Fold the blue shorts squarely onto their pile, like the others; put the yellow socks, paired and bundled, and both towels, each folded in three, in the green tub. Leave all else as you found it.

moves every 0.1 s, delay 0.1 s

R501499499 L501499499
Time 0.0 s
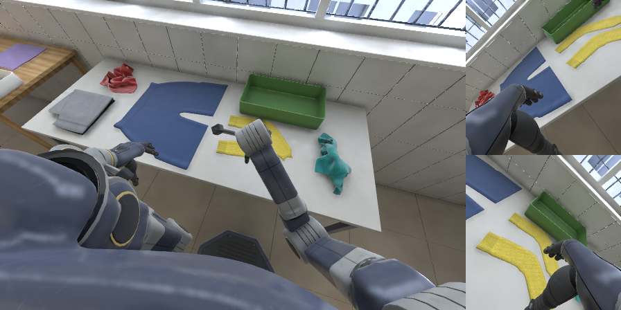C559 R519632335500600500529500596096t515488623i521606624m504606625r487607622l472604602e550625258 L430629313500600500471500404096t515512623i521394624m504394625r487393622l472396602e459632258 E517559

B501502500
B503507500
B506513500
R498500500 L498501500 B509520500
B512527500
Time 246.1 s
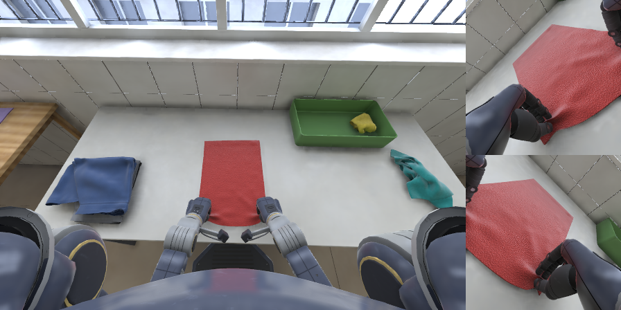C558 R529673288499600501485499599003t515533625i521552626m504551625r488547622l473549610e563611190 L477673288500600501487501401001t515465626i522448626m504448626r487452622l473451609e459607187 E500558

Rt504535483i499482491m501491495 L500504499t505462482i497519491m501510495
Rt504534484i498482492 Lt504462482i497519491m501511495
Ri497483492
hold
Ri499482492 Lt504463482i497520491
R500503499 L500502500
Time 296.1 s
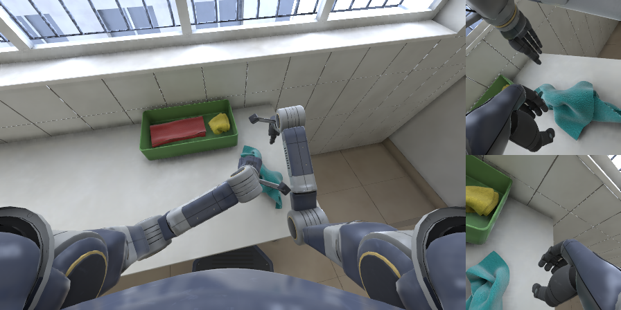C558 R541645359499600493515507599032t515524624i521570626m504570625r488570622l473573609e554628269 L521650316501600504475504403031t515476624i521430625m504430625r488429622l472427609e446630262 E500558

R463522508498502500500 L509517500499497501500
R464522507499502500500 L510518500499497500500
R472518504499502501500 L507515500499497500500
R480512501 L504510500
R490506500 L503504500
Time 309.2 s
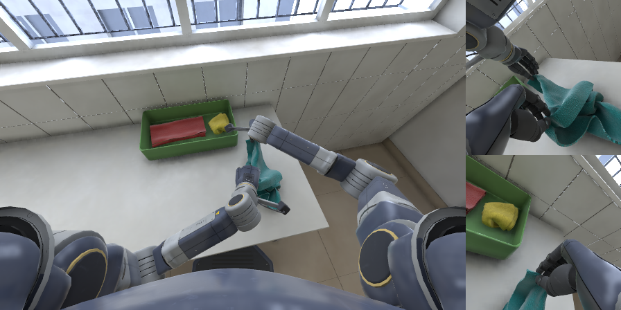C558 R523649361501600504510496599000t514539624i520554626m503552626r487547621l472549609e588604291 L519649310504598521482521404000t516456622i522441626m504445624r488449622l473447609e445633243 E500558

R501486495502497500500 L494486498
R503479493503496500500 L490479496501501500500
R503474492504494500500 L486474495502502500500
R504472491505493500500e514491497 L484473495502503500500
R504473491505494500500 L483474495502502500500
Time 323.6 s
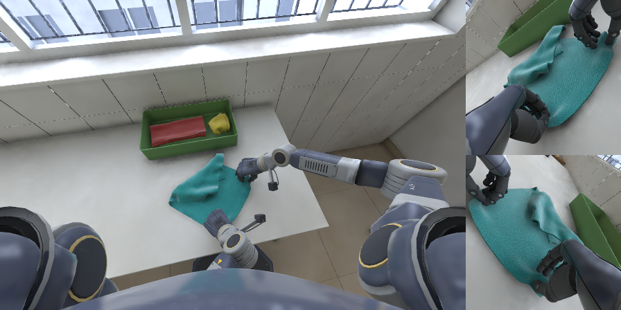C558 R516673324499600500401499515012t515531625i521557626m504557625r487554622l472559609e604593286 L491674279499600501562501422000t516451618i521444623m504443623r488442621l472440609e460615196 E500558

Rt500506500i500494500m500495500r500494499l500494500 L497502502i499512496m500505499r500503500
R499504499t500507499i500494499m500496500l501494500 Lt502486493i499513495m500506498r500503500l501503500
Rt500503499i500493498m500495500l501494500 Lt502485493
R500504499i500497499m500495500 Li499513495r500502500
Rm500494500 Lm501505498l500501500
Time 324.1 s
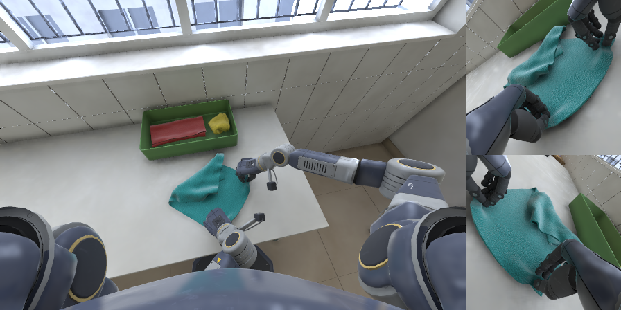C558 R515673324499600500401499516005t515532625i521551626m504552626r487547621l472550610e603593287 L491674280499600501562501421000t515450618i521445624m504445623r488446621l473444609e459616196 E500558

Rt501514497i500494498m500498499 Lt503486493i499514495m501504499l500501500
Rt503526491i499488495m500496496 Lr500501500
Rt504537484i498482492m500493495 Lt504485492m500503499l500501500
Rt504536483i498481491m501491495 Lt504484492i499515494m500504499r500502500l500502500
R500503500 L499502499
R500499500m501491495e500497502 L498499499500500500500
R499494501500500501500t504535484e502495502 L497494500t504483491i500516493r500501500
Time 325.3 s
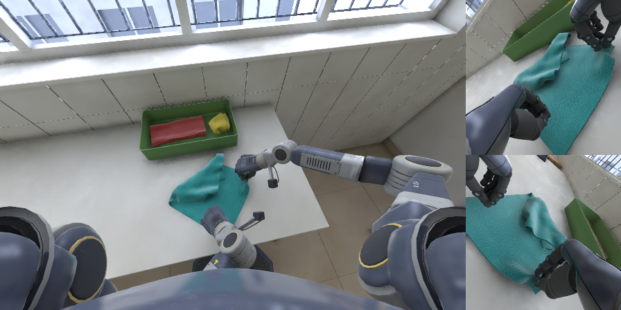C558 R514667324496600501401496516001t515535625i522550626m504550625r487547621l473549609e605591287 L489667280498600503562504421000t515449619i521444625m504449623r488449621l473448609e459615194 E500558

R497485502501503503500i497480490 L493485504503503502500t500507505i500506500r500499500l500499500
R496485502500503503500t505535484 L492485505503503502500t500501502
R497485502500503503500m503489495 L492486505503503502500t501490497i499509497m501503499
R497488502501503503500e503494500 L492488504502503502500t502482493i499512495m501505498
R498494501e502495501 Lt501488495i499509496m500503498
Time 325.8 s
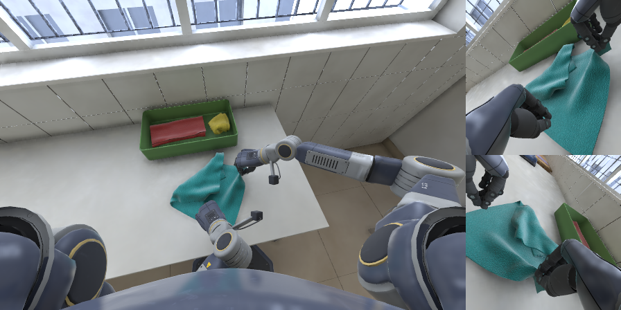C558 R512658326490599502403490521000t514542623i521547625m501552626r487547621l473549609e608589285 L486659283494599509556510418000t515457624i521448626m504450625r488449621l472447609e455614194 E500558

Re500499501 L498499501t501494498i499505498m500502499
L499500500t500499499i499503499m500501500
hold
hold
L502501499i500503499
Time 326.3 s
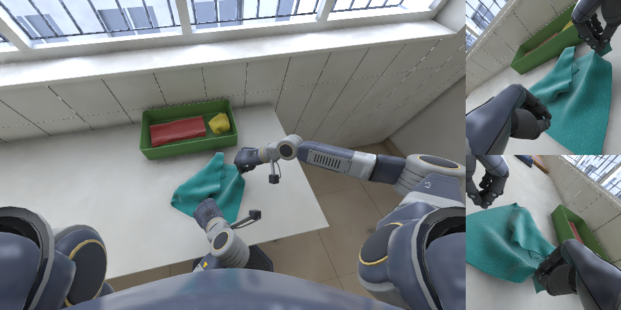C558 R512657326488599503403488523000t514543623i521548625m501552627r487547621l473549609e608588285 L484657284493599509555511417000t514457624i521448626m504450625r487449622l472447609e455615194 E500558

L505503500499499499500t500503500i500497500m500495500r500495501l499495501
L508504501t500515501i501488502m500487501r500490500l499485501
L510506501498499499500t500522501i501482501m500476503r500480500l499481500
L510507500498499498500i500485500m500484500r500483500l501485499
L510508499498499498500i499489498m500490498l501491499
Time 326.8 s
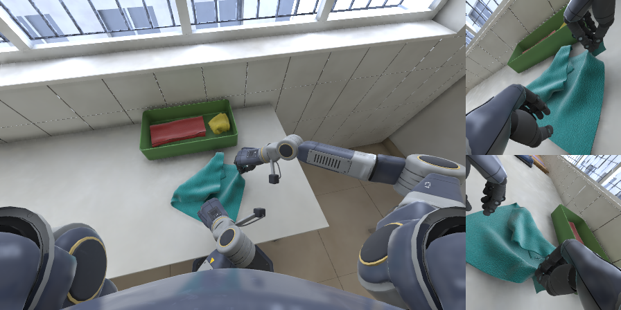C558 R512657326489599503403488523000t514543623i521548625m501552627r487547621l473549609e608588285 L488660285495600507557509418025t514474625i522434627m504432627r487434622l471431610e458616196 E500558

L509508498498499498500i499495498m500497498r500496500
L508508499498499498500t501501500
L508509499498499498500
L508509498498499498500
L507509497499499499500
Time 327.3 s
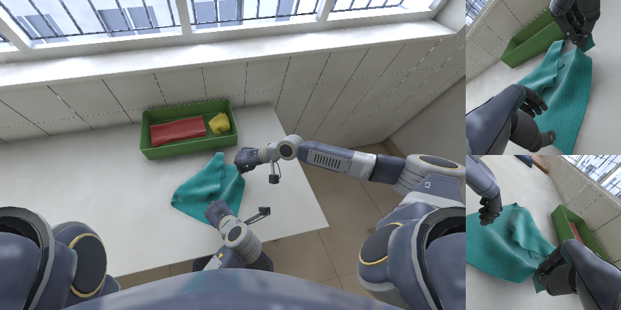C558 R512657326489599503403488523000t514543623i521548625m501552627r487547621l473549609e608588285 L494664284498600503558503419037t515480625i521427625m504427625r487427622l472425609e461617198 E500558

L506510497
L505511497
L503511497
L501512498
L500512499
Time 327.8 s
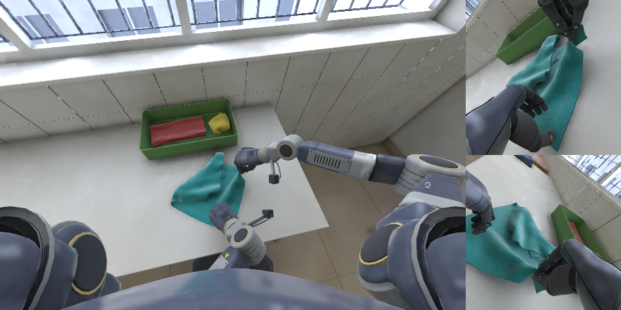C558 R512657326489599503403488523000t514543623i521548625m501552627r487547621l473549609e608588285 L497670283498600502559503419037t515480625i521427625m504427625r487427622l472425609e462618199 E500558

L500509499
L500506499
L499505499
hold
L499504499t501500500i500500501
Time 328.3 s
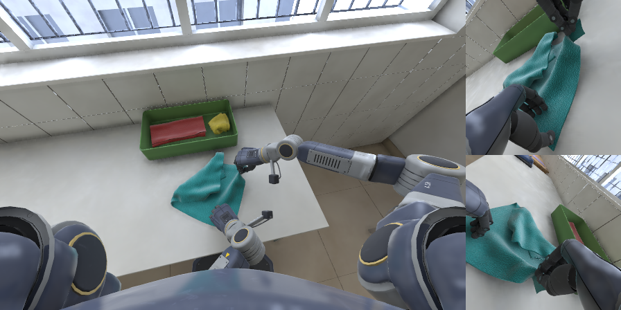C558 R512657327489599503403488523000t514543623i521548625m501552627r487547621l473549609e608588286 L497673283499600502559503419037t514480624i521427625m504427625r487427622l472425609e462618200 E500558

hold
L499504499500500500500t501495500i500503500m500504500r500505500l500504500
L498504500i500506500r500506500
L497504501m500505500r500506500l500505500
L497504502t501495500i500505500m500505500r500506500l500505500
L497504502i500506500m500504500r500506500l500505500
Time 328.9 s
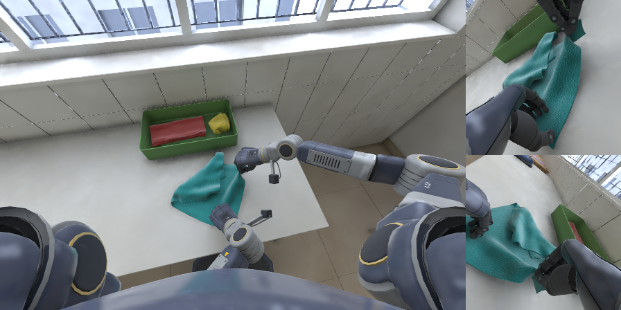C558 R512657327488599503403488523000t514543623i521548625m501552627r487547621l473549609e608588286 L497673284499600502559502419030t515477624i521432626m504432625r487433622l472430609e462618200 E500558

L497504501t501495500i500506500m500504500r500506500l500505500
L497504501t500495500i500506500m500504500r500506500l500506500
L497504502t500494500i500507500m500504501r500506500l501506500
L496504502t500494500i500507500m500504501r500506500l501506500
L496504502t501493499i500507499m500505500r500506499l500506500
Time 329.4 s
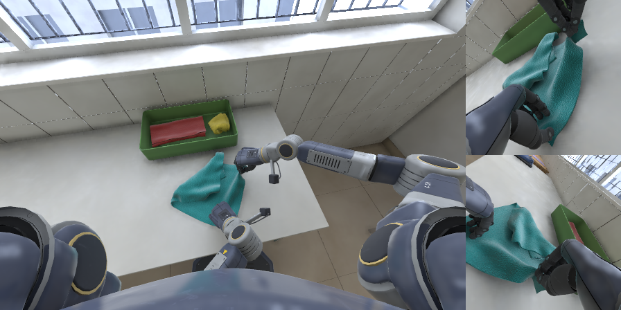C558 R512657327488599503403488523000t514543623i521548625m501552627r487547621l473549609e608588286 L496673285499600502559502419018t514473625i521441626m504439625r487443622l472439609e462619201 E500558

L497505501t501493500i500507500m500505500r500506499l500506500
L497504501t501494500i500506500m500505500r500506500l500506500
L497504501t500495500i500507499m500505500r500505500l500506500
Lt500493500i500506498m500505500r500504500l500506500
Lt500498499m500505500
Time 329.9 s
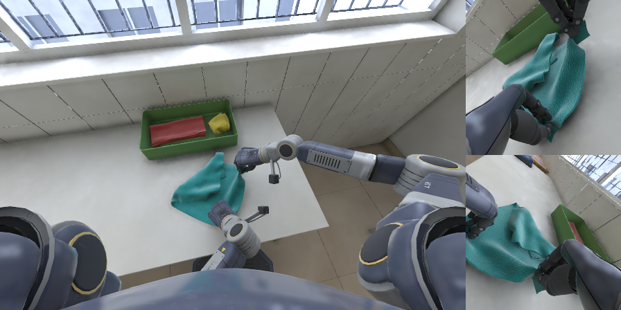C558 R512657327488599503403488523000t514543623i521548625m501552627r487547621l473549609e608588286 L495673287499600502559502419003t515467625i521450625m504447625r487452622l472448610e462619201 E500558

Lm500505500
Lt501495499m500501500
Lt502482496i499505498m500502499
Lt503471490i498511495m501504497
Lt505465484i498514493m501507496
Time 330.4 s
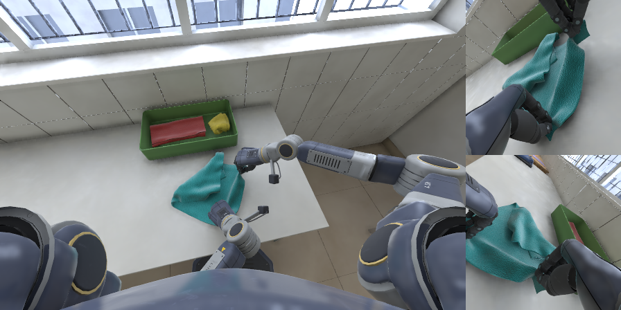C558 R512657327488599503403488523000t514543623i521548625m501552627r487547621l473549609e608588286 L495673287499600502559502419000t514463625i521456623m504450625r487453622l472451610e462619201 E500558

Lm501508495
hold
L498503499t505468484
L498500499
L498496499
L498492499
L499489499
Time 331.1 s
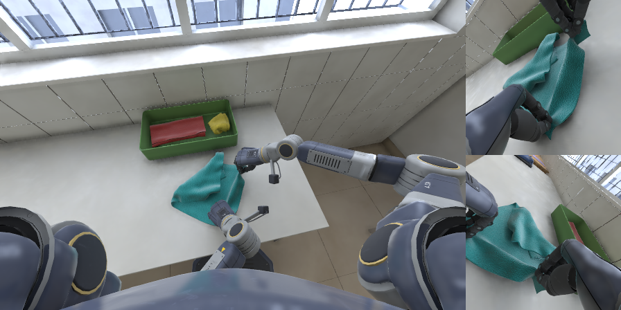C558 R512657326488599503403488523000t514543623i521548625m501552627r487547621l473549609e608588285 L494673286499600502559502419000t514461624i521456624m505449625r487453622l472451610e462619201 E500558

L499488499
L498488500
L499489500
L499490500
L499493499
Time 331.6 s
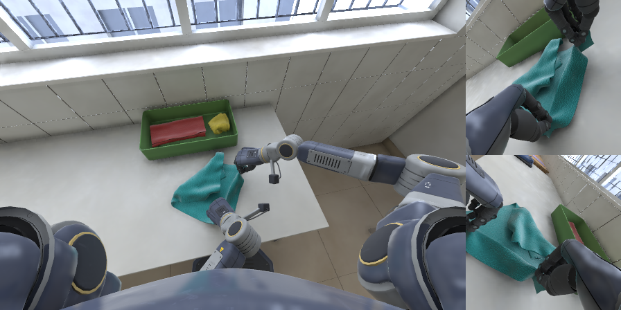C558 R512657326489599503403488523000t514543623i521548625m501552627r487547621l473549609e608588285 L494666287499600502559502419000t514460624i521455624m505449625r487453622l472451610e463619200 E500558

L499495499
hold
hold
hold
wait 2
R498497501 L496494500501500501500
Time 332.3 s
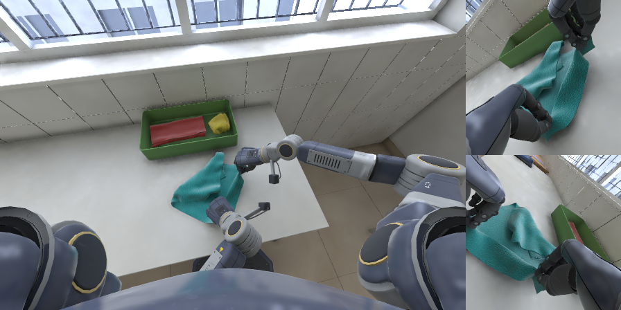C558 R512657326489599503403488523000t514543623i521548625m501552627r487547621l473549609e608588285 L494664287499600502559502419000t514460624i521455624m505449625r487453622l472451610e463618200 E500558

R497494503500499500500 L492487501502501502500
R495490504500498501500 L488479503504503502500
R495487506500498501500 L485474504505504503500
R495484507501498501500 L484472505505504503500
R496482507501499502500 L484472507505504503500
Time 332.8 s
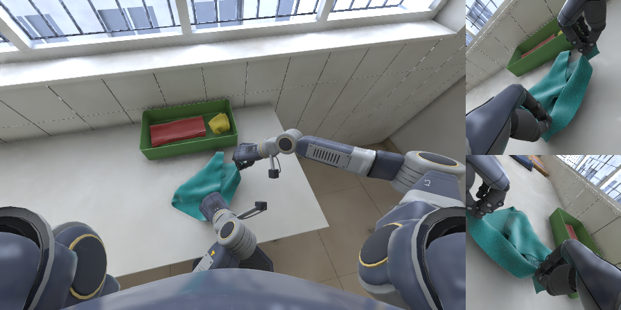C558 R510652329487599503403487520000t514543623i521548625m501552627r487547621l473549609e607587287 L488654289495600508555510417000t514460624i521455624m505449625r487453622l472451610e460618199 E500558

R497480507501503504500 L484473509506505504500
R499478507502507506500e507494495 L484474510507506504500
R499476507502508507500 L484474510507507503500
R500474507502509506500 L484473511506507503500
R499472506502509506500 L484474513506507503500
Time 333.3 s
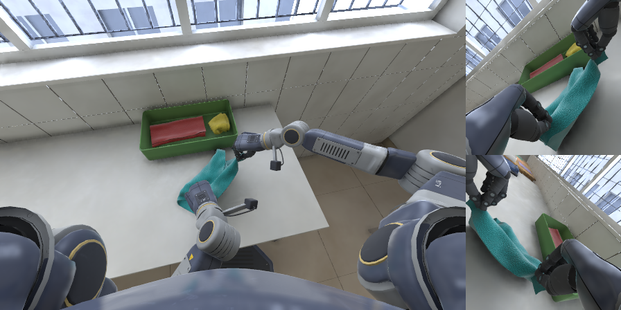C558 R509640334478597507407477528000t514543623i521548625m501552627r487547621l473549609e609585286 L480639295490597520544523413000t514460624i521455624m505449625r487453622l472451610e454618198 E500558

R499472506502509507500 L486475515507507503500
R500472506503509507500e508491494 L488475515507507503500
R501473506503509506500 L490474516507507503500
R501474505503509506500 L492474517507507502500
R501474505504510506500 L493475517507508502500
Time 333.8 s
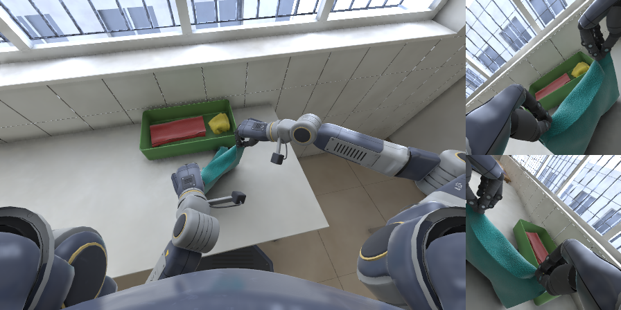C558 R509625338469594516417465542000t514543623i521548625m501553627r487547621l473549609e614580282 L473625304489594534531535412000t514460624i521455624m505449625r487453622l472451610e451621202 E500558

R501475504504510505500 L493475518507509502500
R501476504504510505500 L493475519507509501500
R502475504505510506500 L493475519507508501500
R503475504505510506500 L493475519507508501500
R504475504504510505500 L493475519507509501500
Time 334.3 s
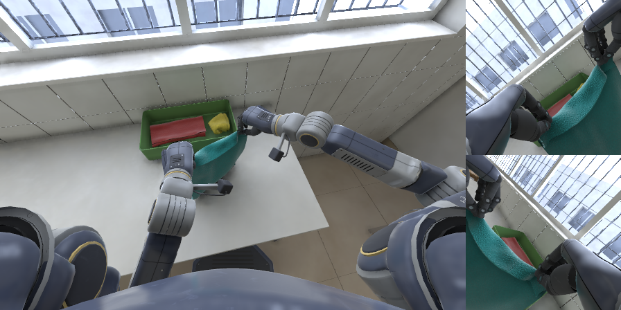C558 R510611341463588530430452554000t513544623i521548625m501553627r487547621l473549609e615586276 L470611316493588547515547413000t513460624i521455624m505449625r487453622l472451610e450626211 E500558

R504475505504510505500 L492475519507509501500
R504475505504510505500 L493475519507509501500
R504476504504510505500e491517496 L493475519507509501500
R503475504505509504500 L494475518507508500500
R503474504505509504500t506527486 L495475518506508499500
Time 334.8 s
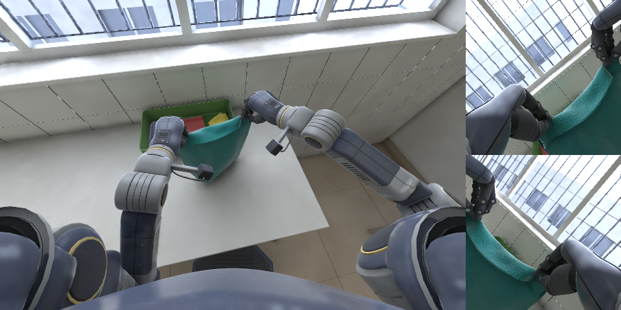C558 R512597345462581544447442561000t513544623i521548625m501553627r487547621l473549609e611597271 L466597327500581558500558419000t513460624i521455624m505449625r487453622l472451610e450632229 E500558

R504474504505509503500 L497475518505508499500
R504475504505508503500 L498474518505508499500
R504475504505508503500 L500474518506508499500
R505474504504508502500 L502474518506508499500
R505474504504508502500 L503474518505508499500
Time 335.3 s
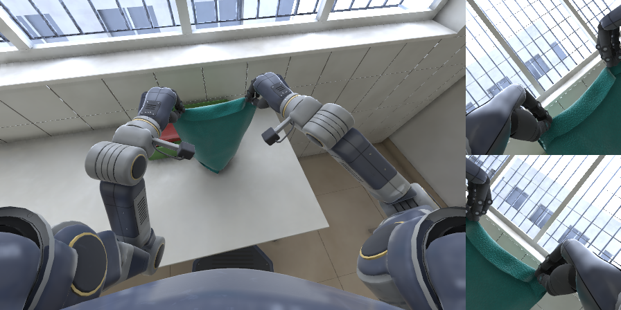C558 R515583348465575557460434564000t513544623i521548625m501553627r487547621l473549609e606603274 L466583338511575565489566426000t513460624i521455624m505449625r487453622l472451610e443632252 E500558

R504474504505508503500e493496515 L503474519505507499500e480488535
R505474504505509503500 L504474519506507499500
R505474504505508502500 L505475518506508499500
R504479503504506502500 L505480514504506499500
R503486502503505502500 L503486509503504499500
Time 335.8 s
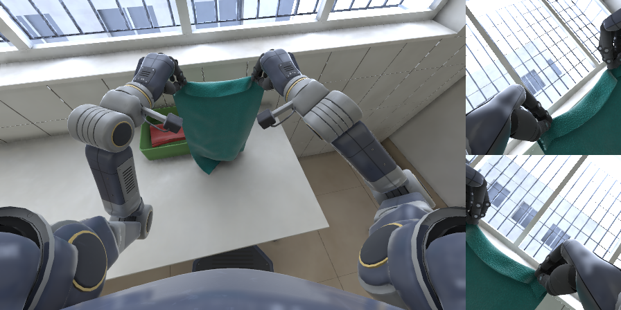C558 R518569351471568567473427563000t513544623i521548625m501553627r487547621l473549609e602600282 L469570349521568570480573435000t513460624i521455624m505449625r487453622l472451610e433625271 E500558

R502493500 L502492503
hold
hold
hold
hold
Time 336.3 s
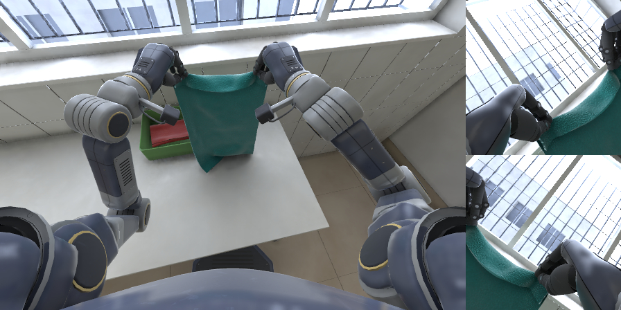C558 R519567352473567569476425562000t513545622i521548625m501553627r487547621l473549609e600600284 L470567351524567570479574436000t513459624i521455624m505449625r487453622l472451610e432623275 E500558

R500499499
hold
hold
hold
hold
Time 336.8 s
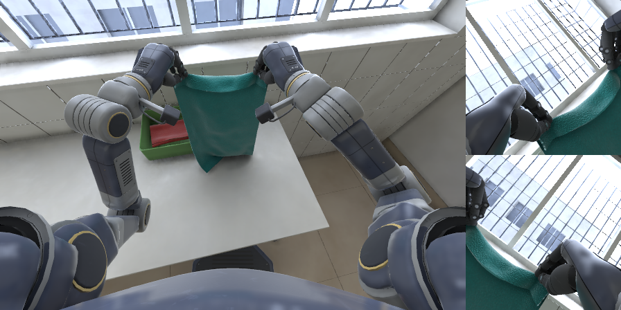C558 R519567352473567569476425562000t512545622i521548625m501551627r487547621l473549609e600600284 L470567351524567570479574436000t513459624i521455624m505449625r487453622l472451610e432623275 E500558

hold
hold
hold
hold
hold
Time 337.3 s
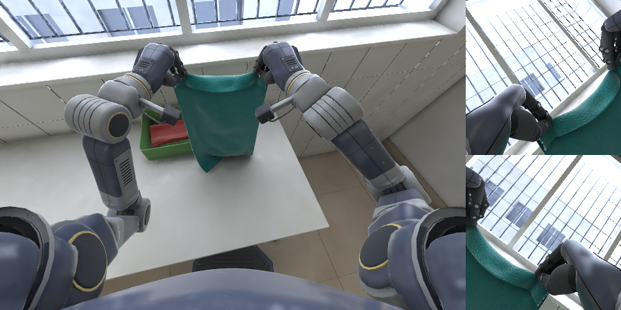C558 R519567352473567569476425562000t512545622i521548625m501551627r487547621l473549609e600600284 L470567351524567570479574436000t513459624i521455624m505449625r487453622l472451610e432623275 E500558

hold
R500494498501500500500 L500494498501501500500
R499488497502500500500 L500488498502501499500
R499481495503501501500 L499481497503500499500
R499476494504501501500e500487512 L499477496504501499500
R499475494505501501500e500485512 L499474495505501498500
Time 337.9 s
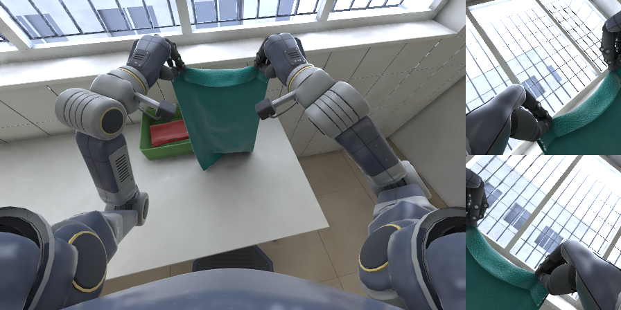C558 R519560351473564572477423560000t512545622i521548625m501551627r487547621l473549609e600598286 L470561350525564572479577439000t513459624i521455624m505449625r487453622l472451610e430621278 E500558

R499474495505501502500e499486511 L498474496505501498500
R499474495504501502500 L499474496505501499500
R499475494504501502500 L499475496504501498500
R500480495504500501500 L499480496503501498500
R500486496503500501500 L499486497503500499500
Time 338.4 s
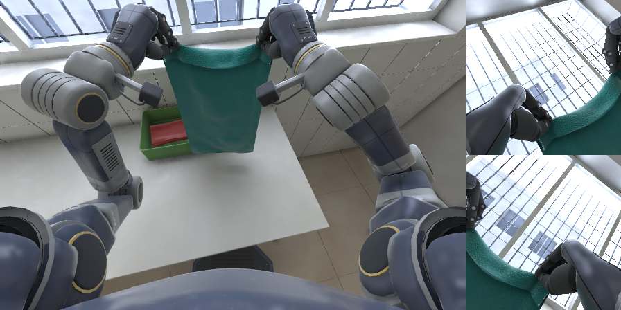C558 R518547349472557577481418554000t512546622i521548625m501551627r487547621l473549609e599590293 L469547349529557577481582446000t513459624i521455624m505449625r487453622l472451610e427614287 E500558

R500493498 L500493498
hold
hold
hold
R500499498
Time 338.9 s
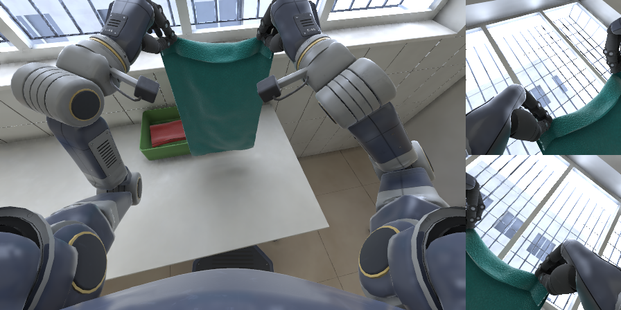C558 R518544349472556578481417552000t512546622i521548625m501551627r487547621l473549609e599588294 L469545349529556578481583448000t513459624i521455624m505449625r487453622l472451610e427612289 E500558

hold
hold
hold
hold
hold
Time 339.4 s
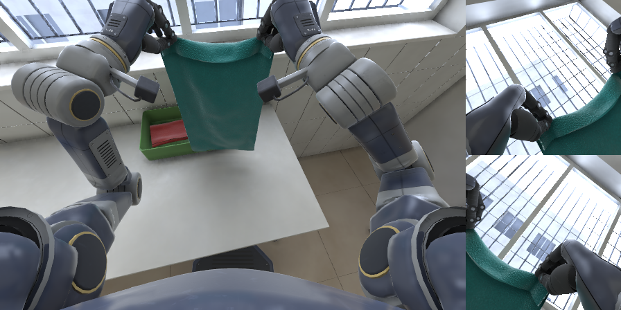C558 R518544348472556578481417552000t512546622i521548625m501551627r487547621l473549609e599588294 L469545349529556578481583448000t513459624i521455624m505449625r487453622l472451610e427612289 E500558

hold
B500501500
B499507502
B498515504
L496499498500500500500 B497523506
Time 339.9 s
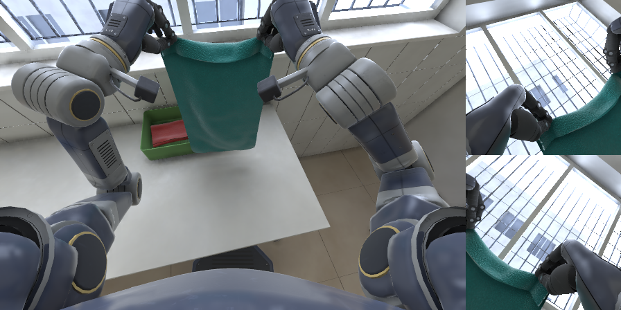C558 R518545348471556578482417552000t512546622i521548625m501551627r487547621l473549609e598588294 L469545349528556578481583448000t513459624i521455624m505449625r487453622l472451610e426612289 E500558

B496530508
B495537510
B494544511
B493550512
B492555514
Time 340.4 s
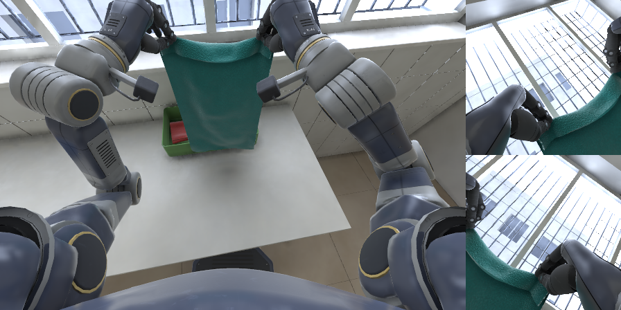C558 R518544348472556578481417552000t512546622i521548625m501551627r487547621l473549609e601588294 L469545349528556578481583448000t513459624i521455624m505449625r487453622l472451610e429612290 E500558

B491559515
B491562516
B491565517
B490567518
B490568518
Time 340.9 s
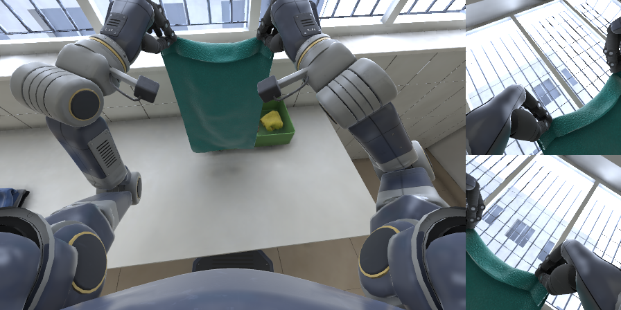C558 R518544348472556578481417552000t512546622i521548625m501551627r487547621l473549609e603588294 L469545349528556578481583448000t513459624i521455624m505449625r487453622l472451610e431612290 E500558

B490568517
B491566517
B491564517
B491561516
Lt507474486 B492557514
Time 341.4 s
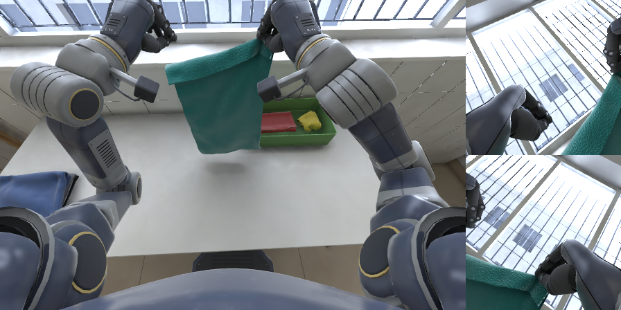C558 R518544348472556578481417552000t512545622i521548625m501551627r487547621l473549609e603588294 L469545349529556578481583448000t512456622i521455624m505449625r487453622l472451610e431612290 E500558

B493552513
Li498512494r500496500l500498500 B493546512
Li498511494l500496500 B494540511
Lt507474487 B496533509
Lt506477488i498511494m500508496 B497526507
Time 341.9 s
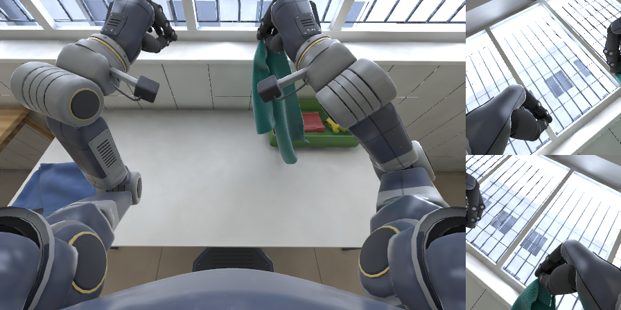C558 R519544348472556578481417552000t512546622i521548625m502551627r487547621l473549609e602588294 L469545349529556578481583448000t512455622i521454624m505449625r487450621l472449610e430612290 E500558

Lt504485493i499507497m499506498 B497519505
Lt503494497i499502499m499503499 B498511502
Lt502503501i499497501m500501500
Li500498501
Lt502502500
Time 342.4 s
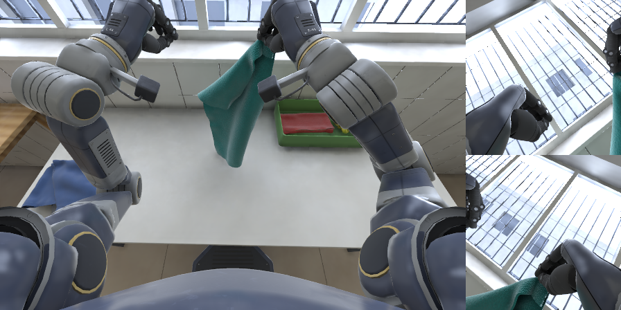C558 R519544349472556578481417552000t512546622i521548625m502551627r487547621l473549609e600588294 L469545349529556578481583448000t512457623i522451625m503449626r487449622l472447610e428612290 E500558

hold
Lt501500500
Lt501499500
Li499500500
Li499501500
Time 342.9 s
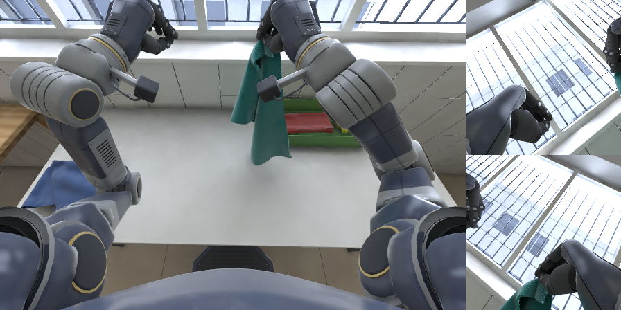C558 R518544348472556578481417552000t512546622i521548625m502551627r487547621l473549609e599588294 L469545349529556578481583448000t513459623i523451625m504449625r487449622l472447610e427612289 E500558

hold
hold
Lt502498500m500501500
Lm500502499
hold
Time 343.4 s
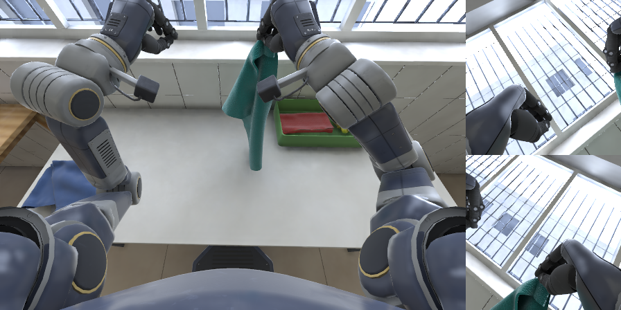C558 R518544348472556578481417552000t512546622i521548625m502551627r487547621l473549609e599588294 L469545349529556578481583448000t513459623i522450625m504449626r487449622l472447610e427612289 E500558

hold
hold
hold
hold
hold
